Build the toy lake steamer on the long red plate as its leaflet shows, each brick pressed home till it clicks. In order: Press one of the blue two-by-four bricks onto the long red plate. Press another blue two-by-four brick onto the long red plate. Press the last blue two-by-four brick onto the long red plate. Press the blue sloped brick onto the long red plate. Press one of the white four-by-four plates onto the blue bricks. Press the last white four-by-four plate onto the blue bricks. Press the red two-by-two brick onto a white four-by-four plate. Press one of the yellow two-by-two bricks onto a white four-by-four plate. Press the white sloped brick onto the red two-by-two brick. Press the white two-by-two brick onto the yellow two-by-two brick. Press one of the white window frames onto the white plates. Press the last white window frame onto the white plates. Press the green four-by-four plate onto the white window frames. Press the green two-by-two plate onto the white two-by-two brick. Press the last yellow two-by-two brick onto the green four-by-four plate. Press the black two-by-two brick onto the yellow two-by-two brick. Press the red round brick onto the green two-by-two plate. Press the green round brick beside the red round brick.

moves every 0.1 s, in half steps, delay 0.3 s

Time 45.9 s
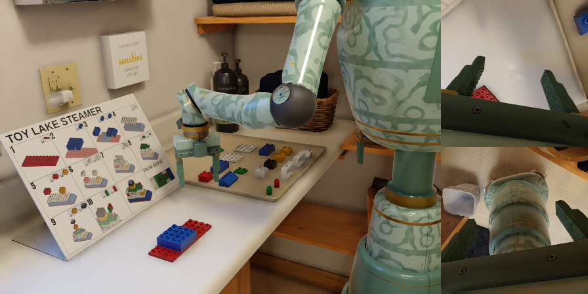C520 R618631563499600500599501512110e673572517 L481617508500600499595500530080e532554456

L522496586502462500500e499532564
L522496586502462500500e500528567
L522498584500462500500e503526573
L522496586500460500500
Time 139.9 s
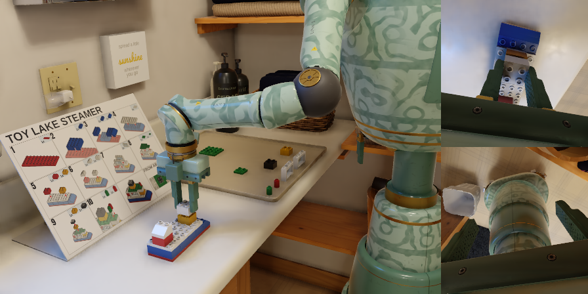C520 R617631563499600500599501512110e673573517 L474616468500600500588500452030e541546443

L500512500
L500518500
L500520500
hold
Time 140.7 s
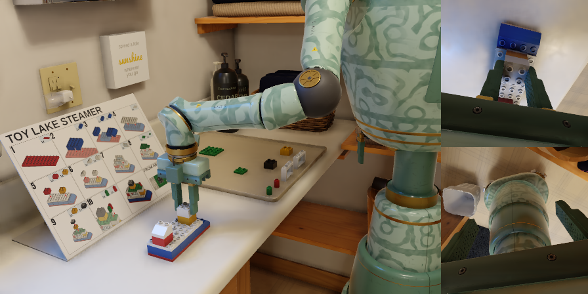C520 R618631563499600500599501512110e673573517 L474617468500600500588500452030e540546444

hold
L500502500500500500511
hold
hold
hold
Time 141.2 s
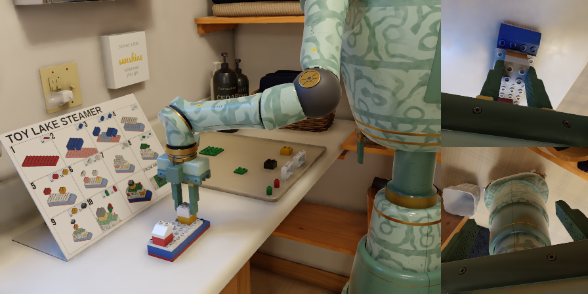C520 R618631563499600500599501512110e673573517 L474617468500600500588500452030e541546444

L502486500
L502466500
L514456512e508486487
L535456538
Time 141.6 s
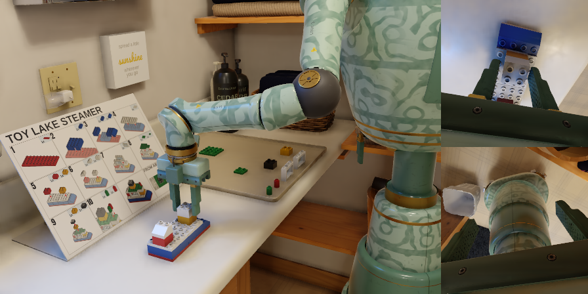C520 R617631563499600500599501512110e673573517 L474618468500600500588500452041e541546444

L554468557
L565488568
L570502573e529518510
L572506575e528524516
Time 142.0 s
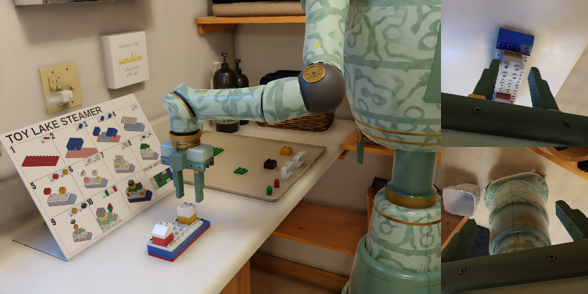C520 R617631563500600500599500512110e673572517 L478609472499600500588500452041e543543441

L572508575500498498500e525526520
L572510575e523528524
L570510575e524530528
L570508575e526530532
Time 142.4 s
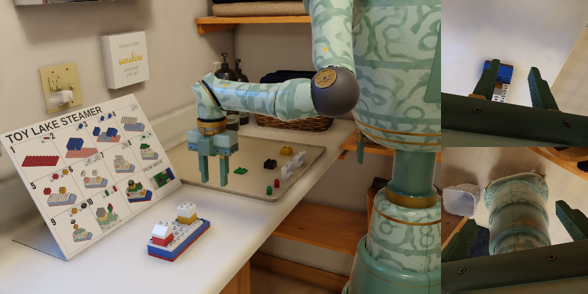C520 R618631563500600500599500512110e673573517 L493608487499600500588500452041e549546442

L570508575e525532536
L572508575e526534540
L572508575e530534545
L570508573e533532547
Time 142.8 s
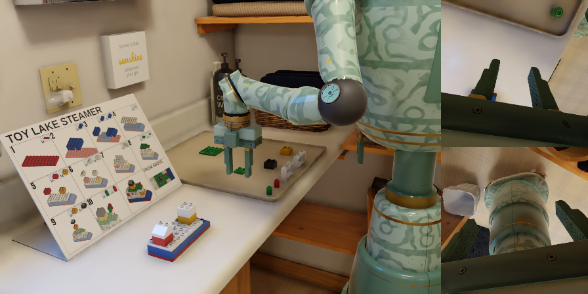C520 R618631563499600500599501512110e673572517 L510611505500600500588500453041e556554450

L570510573e533530551
L570510573e529528551
L568508571e508522542
L561510566e502520539
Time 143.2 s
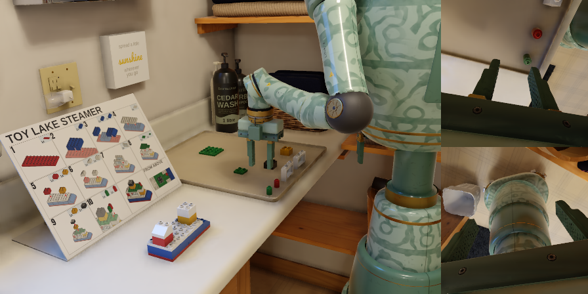C520 R618631563499600500599501512110e673572517 L523612519500600500588500453041e561559458

L549512552e509516534
L535516536e499510520
L519514519e487504506
L507508507
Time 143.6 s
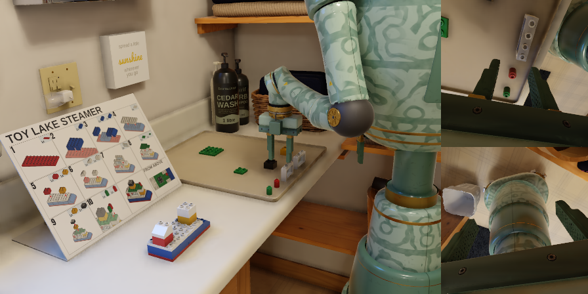C520 R618631563499600500599501512110e673573517 L539615536500600499588500453041e565566470

hold
hold
L498518498502498500491
L498538498
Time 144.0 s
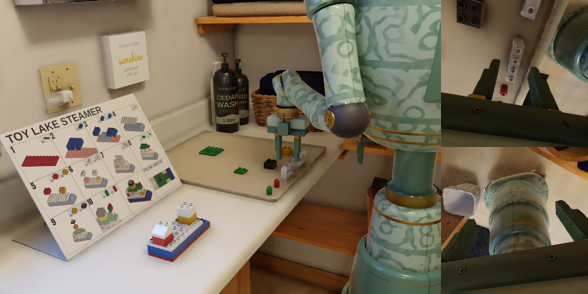C520 R617631563499600500599501512110e673572517 L543617540500600499588500453041e564566471

L498544498500500500500
L500540500
L502530500
L500518500
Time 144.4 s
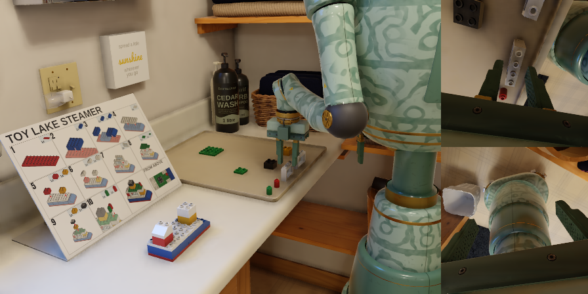C520 R618631563499600500599501512110e673572517 L543623539500600500588500453032e561566469

hold
L500502500
hold
hold
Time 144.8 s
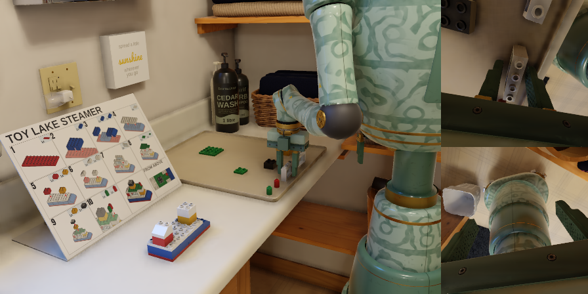C520 R618631563499600500599501512110e673572517 L543628539500600500588500453032e559566469

L500498500500500500468
hold
hold
hold
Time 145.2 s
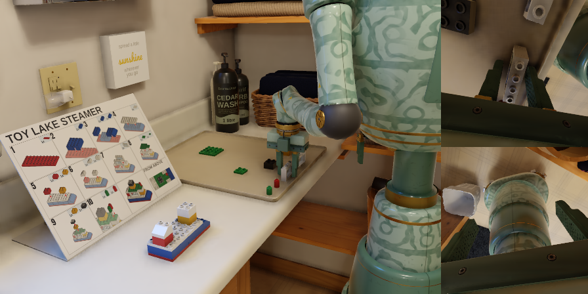C520 R618631563499600500599501512110e673572517 L543629539500600500588500453024e559566469

L500496500
L500478498
L497458495
L477448476
L454448455
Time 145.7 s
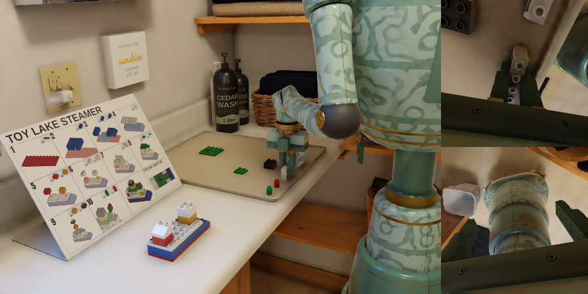C520 R618631563499600500599501512110e673572517 L543628539500600500588500453014e560566469

L436460438
L428474429
L426482426
L426484426e466462444
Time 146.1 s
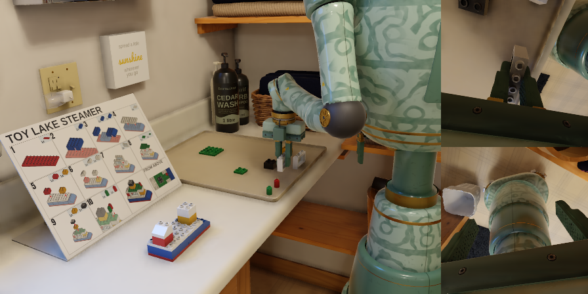C520 R618631563499600500599501512110e673572517 L538618535500600500588500453014e560564465

L424486426e469460449
L424486426500502500500e471458453
L424486426e474456458
L424486426e477458462
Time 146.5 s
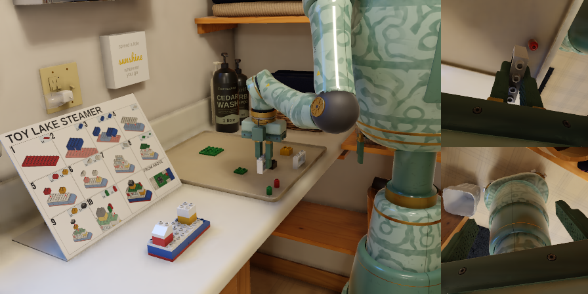C520 R618631563499600500599501512110e673573517 L520613517500600500588500453014e551554451

L426486424e479460467
L426486426e483470475
L426484426e497490491
L426486426e494494497
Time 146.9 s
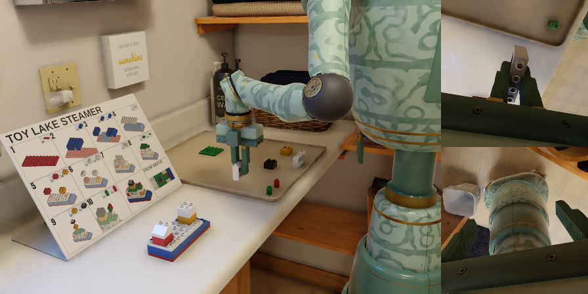C520 R618631563499600500599501512110e673572517 L503610501501600500588500452014e545545442

L426486426e490500502
L424486424e485504506
L426488424e475498504
L426490426e465490501
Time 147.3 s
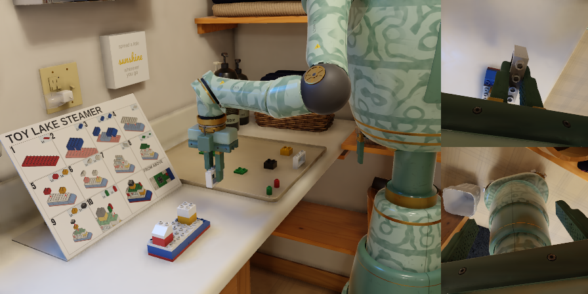C520 R618631563499600500599501512110e673572517 L487607485501600501588500452014e543543441

L428504429
L433522435
L454546457
L479562479
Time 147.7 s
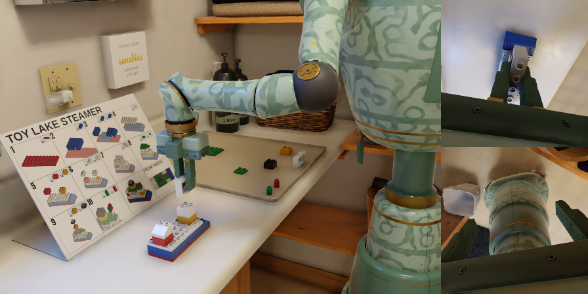C520 R618631563499600500599501512110e673573517 L471605469501600501588500452014e536542442

L495556493
L500538498
L502520500
hold
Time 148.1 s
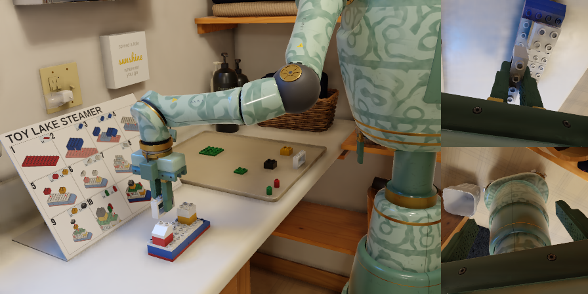C520 R617631563499600500599501512110e673573517 L462615461501600501588500453014e531545447

hold
hold
L506502499
L509506497
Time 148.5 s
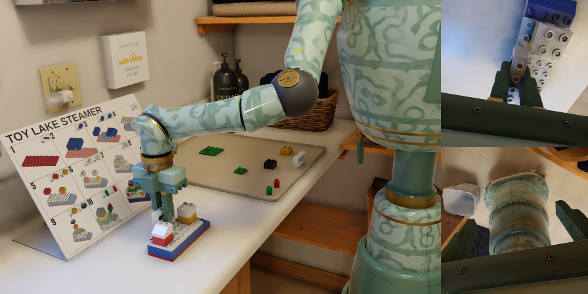C520 R618631563499600500599501512110e673573517 L462619461500600500588500452014e531546448

L507506497500502502500
L504506499
L502506500500500500500
L500506500
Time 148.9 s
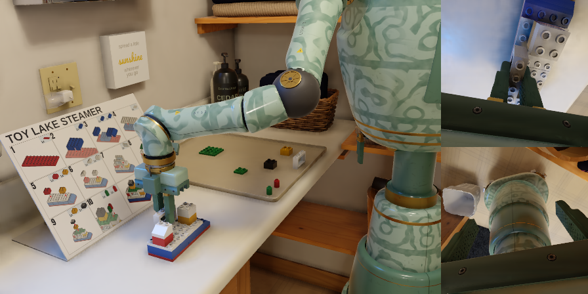C520 R618631563499600500599501512110e673573517 L463620461500600500588500452014e532547447

Le499506508
L500504500
L500508500
L500510500
